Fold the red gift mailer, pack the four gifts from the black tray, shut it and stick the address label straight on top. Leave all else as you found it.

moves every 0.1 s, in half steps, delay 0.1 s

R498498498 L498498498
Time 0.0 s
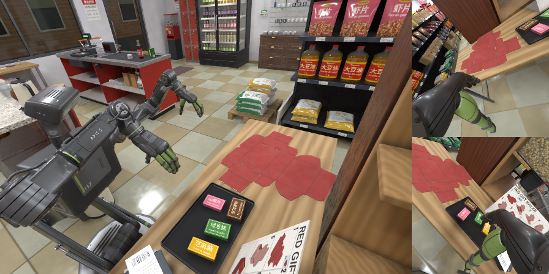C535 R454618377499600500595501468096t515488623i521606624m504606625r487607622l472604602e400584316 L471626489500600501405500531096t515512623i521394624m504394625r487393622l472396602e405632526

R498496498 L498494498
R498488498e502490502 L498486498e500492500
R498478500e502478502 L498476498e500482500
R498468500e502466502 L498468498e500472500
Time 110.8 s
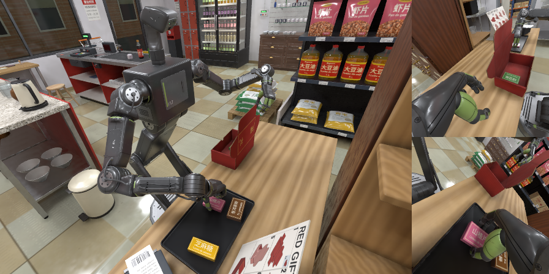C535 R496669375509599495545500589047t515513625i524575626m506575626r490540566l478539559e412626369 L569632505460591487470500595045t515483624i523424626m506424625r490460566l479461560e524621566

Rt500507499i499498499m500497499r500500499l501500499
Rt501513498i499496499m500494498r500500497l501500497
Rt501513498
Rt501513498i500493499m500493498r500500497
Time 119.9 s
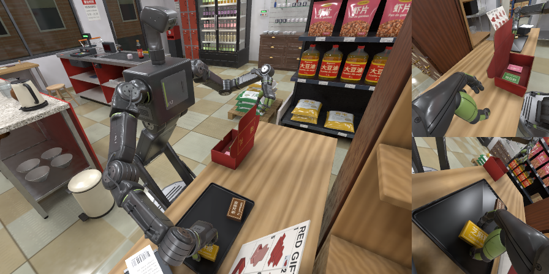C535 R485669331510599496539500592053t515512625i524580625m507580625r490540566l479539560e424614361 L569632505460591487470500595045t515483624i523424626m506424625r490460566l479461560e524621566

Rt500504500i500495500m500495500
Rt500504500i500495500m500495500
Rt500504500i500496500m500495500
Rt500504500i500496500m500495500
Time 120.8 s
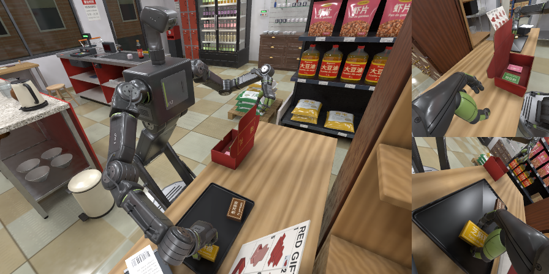C535 R485669330510599496539500592043t515516624i524574625m506573625r490540566l479539560e423614361 L569632505460591487470500595045t515483624i523424626m506424625r490460566l479461560e524621566

hold
Ri499494499m500493498r500500497l501500497
Rt500511499
Ri500494499r499500497l501500497
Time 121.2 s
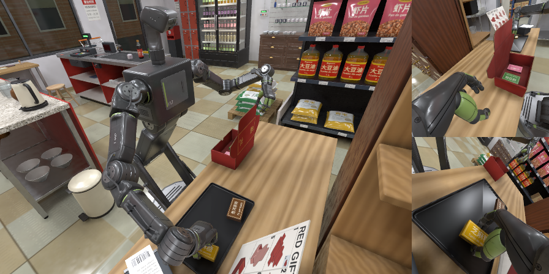C535 R485669330510599496539500592040t516518624i523573625m506573625r491540562l479539556e423614361 L569632505460591487470500595045t515483624i523424626m506424625r490460566l478461560e524621566

R498472502
R498422502t500512498i500495499r500500497l500500498
R499392520
R504400557
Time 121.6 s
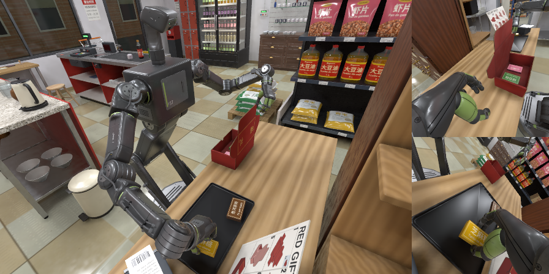C535 R485658331510599495539500592040t515517624i524572625m507572625r490540559l479539553e421612359 L569632505460591487470500595045t515483624i523424626m506424625r490460566l479461560e524621566

R507432592r500501498l500501499
R508464614502500502500
R511486625
R513496627r499501499l500501499e476520513
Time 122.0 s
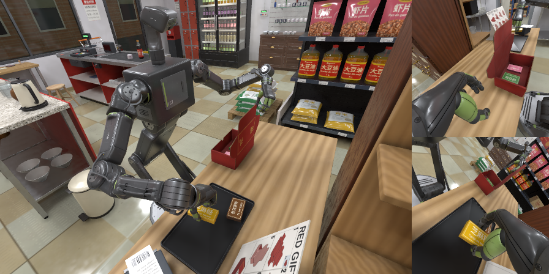C535 R487646352509600495539501592040t515518624i524573625m507572625r491541557l479540552e413613360 L569632505460591487470500595045t515483624i523424626m506424625r490460566l478461560e524621566

R513496627504500501500
R510496629
R512496629r500502499l500501500
R513496627502500500500
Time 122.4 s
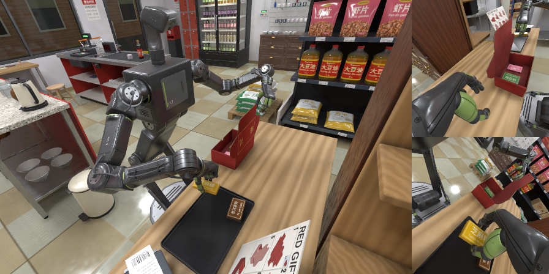C535 R490645380508600496539501592040t515518624i524573625m507572625r490542556l478541551e409618363 L569632505460591487470500595045t515483624i523424626m506424625r490460566l479461560e524621566

R513494625
R515496623502500500500
R526496621502502500500
R538496616502506500500
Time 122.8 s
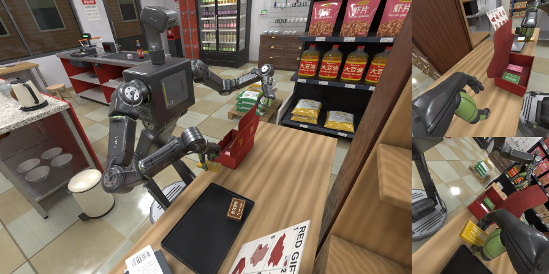C535 R494645407507600496539501592040t515518624i524573625m507572625r490543556l478541551e416624367 L569632505460591487470500595045t515483624i523424626m506424625r490460566l478461560e524621566

R551496612500510498500
R564498606501512496500e595532558
R571500601501512496500e596528566
R573500599500512498500e594516568
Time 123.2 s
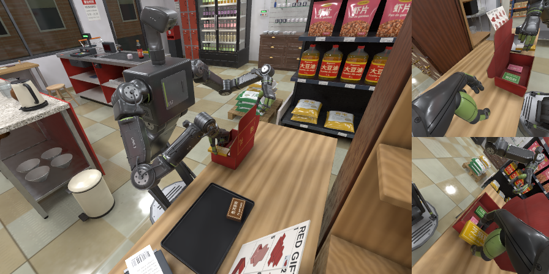C535 R507645432507600496546501589040t515518624i524573625m507572625r490543556l478541551e436632377 L569632505460591487470500595045t515483624i523424626m506424625r490460566l479461560e524621566

R573500599501514496500e587508571
R573500599501514496500e582502576
R566500590501510496500e573496573
R555500572e556492560
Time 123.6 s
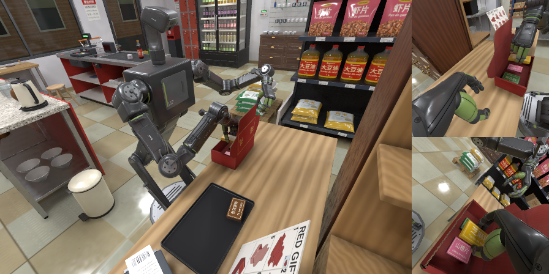C535 R523646454508600494554500584040t515518624i524573625m507572625r490543556l478541551e456634393 L569632505460591487470500595045t515483624i523424626m506424625r490460566l479461560e524621566

R536500545500502498500
R514498518
R500498500
hold
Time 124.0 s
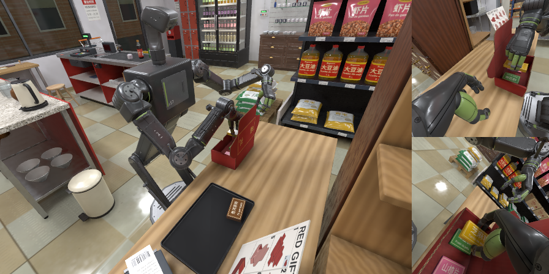C535 R530646463509599494555500583040t515518624i524573625m507572625r490543556l478541551e464633402 L569632505460591487470500595045t515483624i523424626m506424625r490460566l479461560e524621566

hold
R505536497
R509572493
R505582493
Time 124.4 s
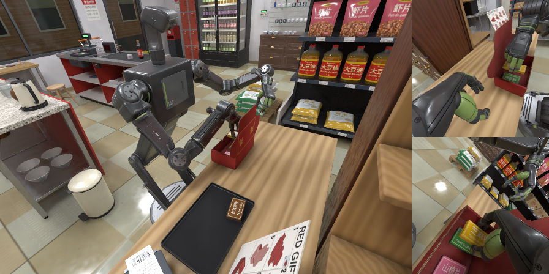C535 R531652462509599494555500583040t515518624i524573625m507572625r490543556l478541551e463634402 L569632505460591487470500595045t515483624i523424626m506424625r490460566l478461560e524621566

R499570496
R496550499
R498528500
R498512500
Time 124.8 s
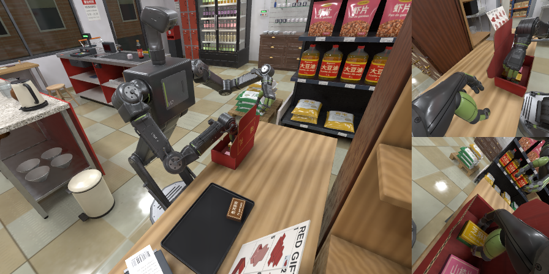C535 R531665462509599494555500583040t515518624i524573625m507572625r490543556l478541551e457638402 L569632505460591487470500595045t515483624i523424626m506424625r490460566l478461560e524621566

Rt502512498m499494499
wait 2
Rt501506499i500497499m500497499
Rt499500500i500499500m501500500
Rt500498500i500502500m500502500
Rt500496500i500504500m500504500
Rt500490500i500512500m500512500r500499502l500499502
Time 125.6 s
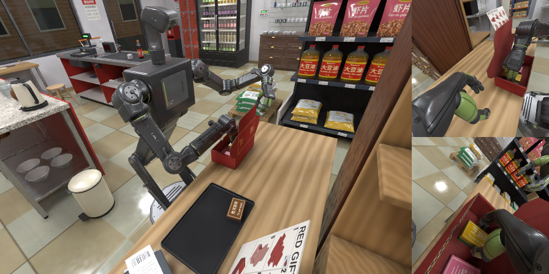C535 R531666462509599494555500583043t515516624i524574625m506574625r490543556l478541551e456638403 L569632505460591487470500595045t515483624i523424626m506424625r490460566l479461560e524621566

Rt500488500i500517500m500514500r500496503l500499504
Rt500493500i500517500m500510500r500499505l500499503
Ri500506500r500499503l501499505
Ri500499500r500501505l501499504
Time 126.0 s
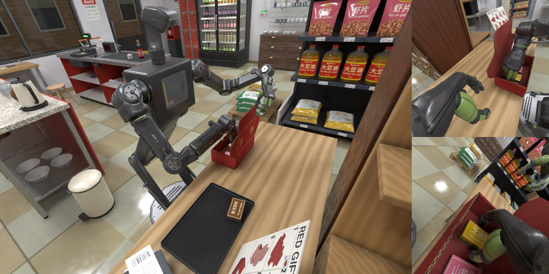C535 R531667462509599494555500583069t515505624i524591625m506588625r490541560l478540555e456638402 L569632505460591487470500595045t515483624i523424626m506424625r490460566l479461560e524621566

Rl501499504
R498492500i500498500r500501503
R498482500r500500502
R496462501
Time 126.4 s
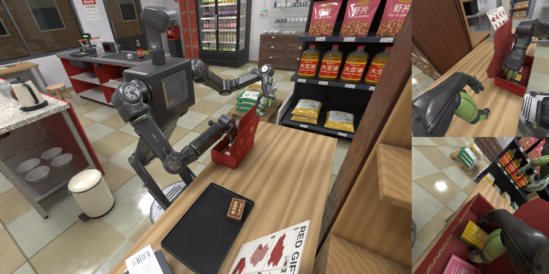C535 R531666462509599494555500583067t515506624i524589625m506588625r490541564l479539559e456638402 L569632505460591487470500595045t515483624i523424626m506424625r490460566l478461560e524621566

R494436503
R480420487r500499501
R459420460500502500500
R441440433500508502500
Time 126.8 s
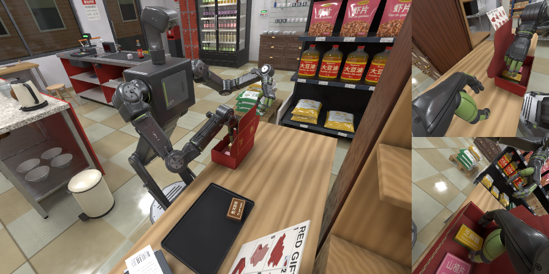C535 R529652460509599494555500583067t515506624i524588625m506588625r490541565l479539559e460635401 L569632505460591487470500595045t515483624i523424626m506424625r490460566l478461560e524621566

R427470413502514502500
R421490400502516502500e414510439
R419496398501516504500
R421498398501518504500
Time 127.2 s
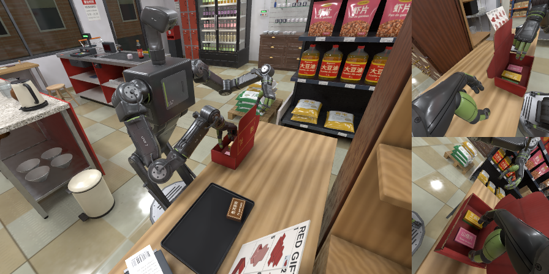C535 R513645440508600494564499577067t515506624i524588625m506588625r490540566l479539559e447636388 L569632505460591487470500595045t515483624i523424626m506424625r490460566l479461560e524621566

R421498398502518502500
R431496398502522502500
R450496392500528502500
R477496392500540502500e429478476
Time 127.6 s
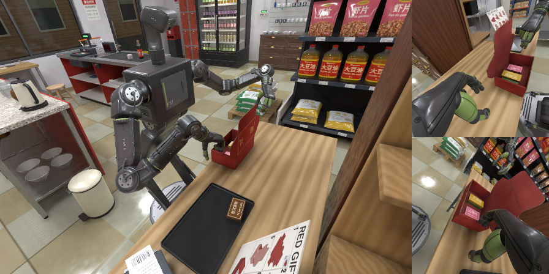C535 R498645418506600495575499566067t515506624i524588625m506588625r490540566l479539559e423633375 L569632505460591487470500595045t515483624i523424626m506424625r490460566l479461560e524621566

R504496396500552502500
R526498399498560500500
R536502402496562499500
R544506405498562500500
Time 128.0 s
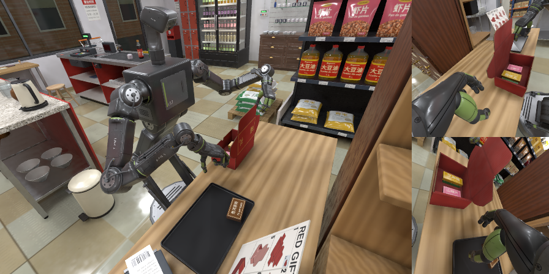C535 R500644395502600492595500531067t515506624i524588625m506588625r490540566l479539559e412629371 L569632505460591487470500595045t515483624i523424626m506424625r490460566l478461560e524621566

R553510410498562500500
R560514416496564499500
R564516418496564499500
R552512434496550499500
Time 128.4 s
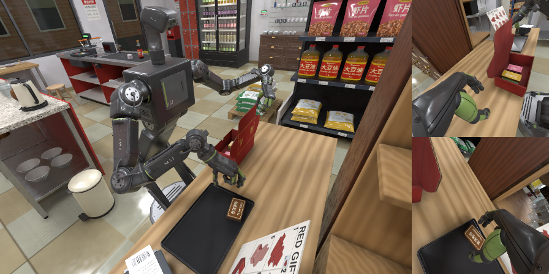C535 R512647375498600491599501483067t515506624i524588625m506588625r490540566l479539559e420631373 L569632505460591487470500595045t515483624i523424626m506424625r490460566l479461560e524621566

R527506463498528500500
R510502487498512498500
hold
R498498500
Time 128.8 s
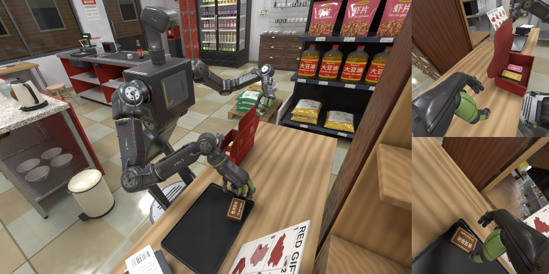C535 R518649367496599490593500464067t515506624i524588625m506588625r490540566l479539559e428632375 L569632505460591487470500595045t515483624i523424626m506424625r490460566l478461560e524621566

hold
hold
R498538498
R497574495
R496578497
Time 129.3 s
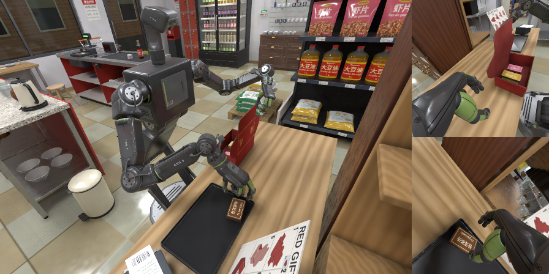C535 R518652367496599490593500464067t515506624i524588625m506588625r490540566l479539559e427633376 L569632505460591487470500595045t515483624i523424626m506424625r490460566l479461560e524621566

R496562497
R498544500
R498526500
R496512501
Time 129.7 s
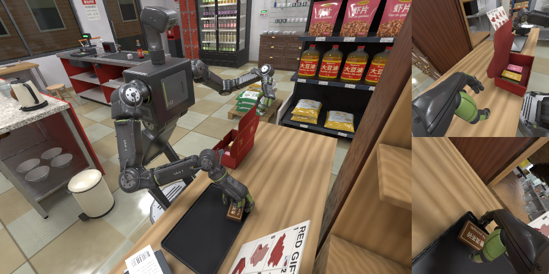C535 R518667367496599490593500464067t515506624i524588625m506588625r490540566l479539559e423637379 L569632505460591487470500595045t515483624i523424626m506424625r490460566l478461560e524621566

R494504501
R490500503
R485500504
R488504502
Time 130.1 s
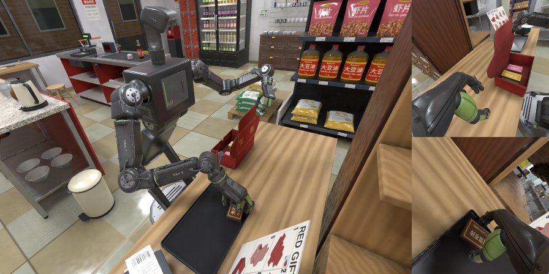C535 R517669367497599490593500464067t515506624i524588625m506588625r490540566l479539559e421637380 L569632505460591487470500595045t515483624i523424626m506424625r490460566l479461560e524621566

R494508501
R496506499
hold
hold
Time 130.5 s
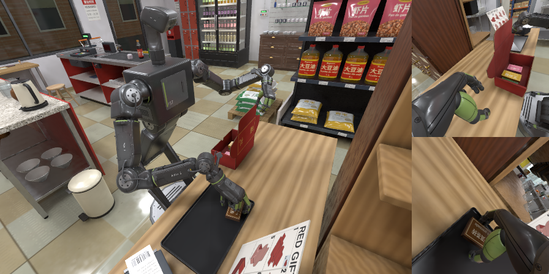C535 R515670368497599490593500464067t515506624i524588625m506588625r490540566l479539559e420638380 L569632505460591487470500595045t515483624i523424626m506424625r490460566l479461560e524621566

R498498498t500506500i500494500m500495500
R498496498
R498496500i500494500m500495500
Rt500505500i500495500m500495500
Rt500504500i500495500m500495500
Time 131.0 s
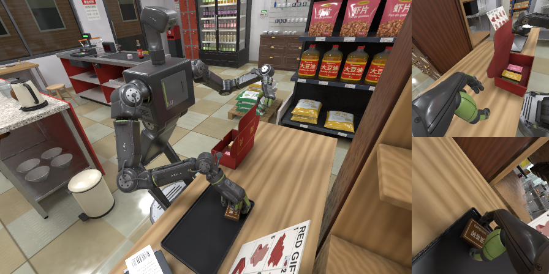C535 R515670367496599490593500464057t515511624i524583625m506583625r490540566l479539559e420637380 L569632505460591487470500595045t515483624i523424626m506424625r490460566l478461560e524621566

Rt500504500i500495500m500495500
Rt500501500i500499500m500499500
Rt500506500i500498500m500498499r500500499l500500499
Rt501511499i499497500m500496499r500500497l500500497
Rt501512499i499495500m500495499l501500497
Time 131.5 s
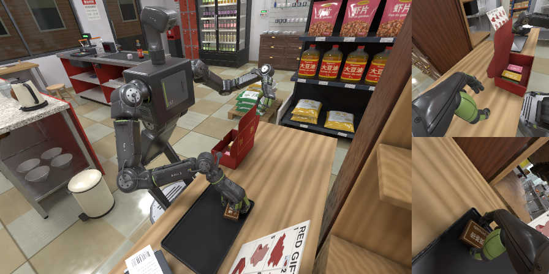C535 R515670368496599490593500464052t515512624i524580625m506580626r490540566l479539559e420637380 L569632505460591487470500595045t515483624i523424626m506424625r490460566l478461560e524621566

R498490500t501512499i499494500m500494499r500500497
R496454499i500493500m500493499r500500497l501501498
R495418495i500493499l501501498
R486406484t500512499r500500497l500500498
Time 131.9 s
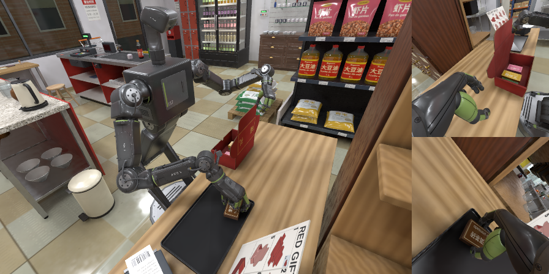C535 R515666368496599490593500464050t515514624i524579626m506580625r490540562l479539556e420637379 L569632505460591487470500595045t515483624i523424626m506424625r490460566l479461560e524621566

R476414468r500500497l500500498
R461436444
R449460428r500501498l500501498
R444472422
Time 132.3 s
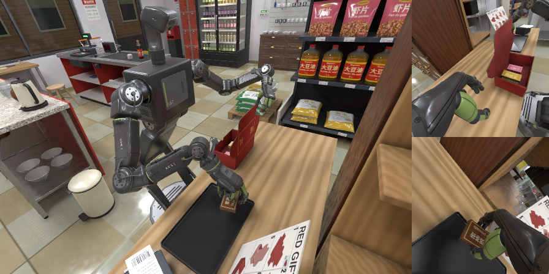C535 R511648360497599490593500464050t515513625i524579625m507579625r491540559l479540553e420630372 L569632505460591487470500595045t515483624i523424626m506424625r490460566l479461560e524621566

R448476424
R468484453r499501499l500501499
hold
R498498500
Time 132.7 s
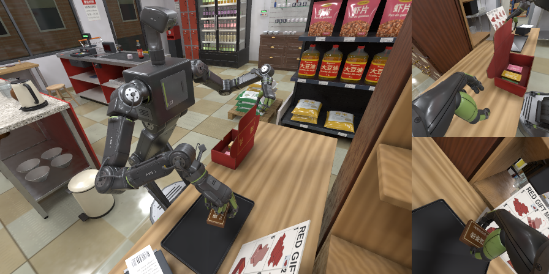C535 R501643346497599490593500464050t515513625i524579625m507579625r490541557l479541552e410624367 L569632505460591487470500595045t515483624i523424626m506424625r490460566l479461560e524621566

R500498502r500501499
hold
hold
hold
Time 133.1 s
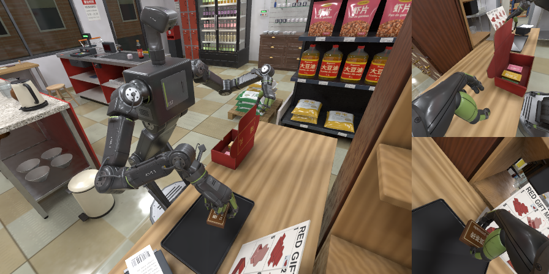C535 R501643346497599490593500464050t515513625i524579625m507579625r490542556l478541551e410624367 L569632505460591487470500595045t515483624i523424626m506424625r490460566l478461560e524621566

hold
hold
R498498502t502513499r500501499
hold
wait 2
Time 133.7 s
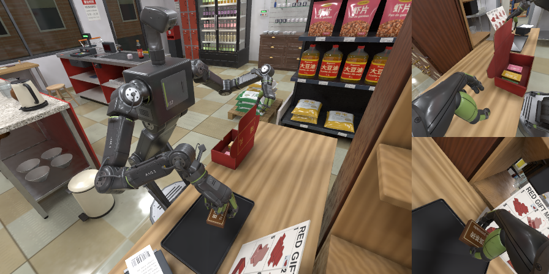C535 R501643346497599490593500464050t516513625i524579625m507579625r490543556l478541551e410624367 L569632505460591487470500595045t515483624i523424626m506424625r490460566l478461560e524621566

B497502500
B490509500
B479518500
B468526500
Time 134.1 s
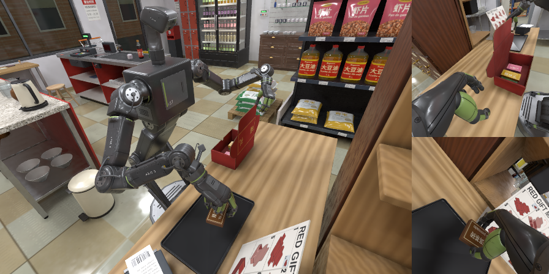C535 R500644348497600491593500464050t516513625i524579625m507579625r490543556l478541551e410624369 L568632507460591488470499595045t515483624i523424626m506424625r490460566l479461560e523621568

B460532500
Rt500513498m499495499 B456537500
B456538500
B458535500
